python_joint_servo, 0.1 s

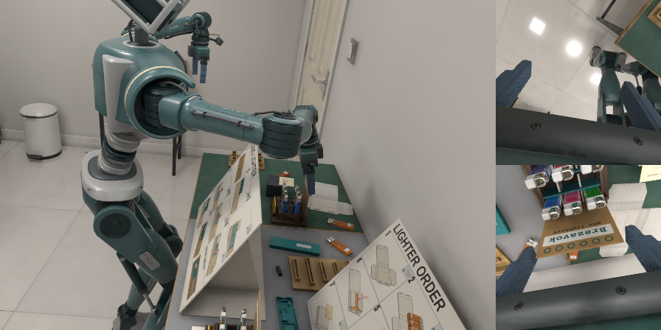R joints 95 53 -103 107 -103 77 -102, 486 -255 134, 21 -8 -97, 37 93 0, 110. L joints 108 89 -83 128 -74 109 -138, 298 366 281, 0 0 -100, 0 -100 0, 110. Torso joints 402. Base. Camera -126 -1148 708, 37 81 -46, 93 -36 11
right.servo_j([1.651, 0.926, -1.796, 1.870, -1.796, 1.348, -1.784])
right.gripper.move(0.110)
left.servo_j([1.878, 1.549, -1.447, 2.226, -1.291, 1.904, -2.416])
left.gripper.move(0.110)
torso.move(0.402)
base.move(0.000, 0.000, 0.000)

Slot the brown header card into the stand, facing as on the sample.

right.servo_j([1.697, 0.943, -1.763, 1.879, -1.739, 1.406, -1.810])
